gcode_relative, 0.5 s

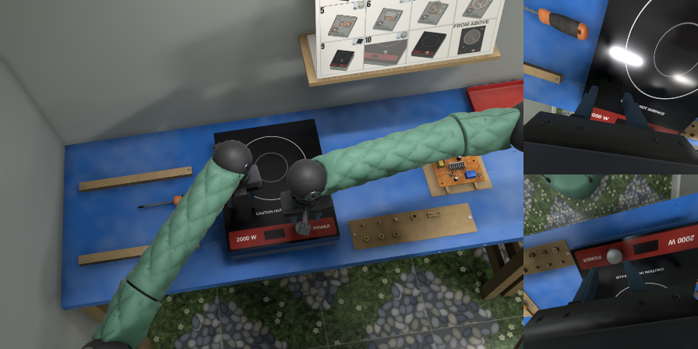R 615 128 138, 0 -1 -100, 12 99 -1, 46. L 716 269 123, 0 0 -100, 0 -100 0, 46. Base. Camera 105 317 1415, 46 -8 -89, -26 -96 -5

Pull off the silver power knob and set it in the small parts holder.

T1 G91 G1 X-5.5 Y8.7 Z-7.3
T2 G91 G1 X0.0 Y-0.7 Z0.2
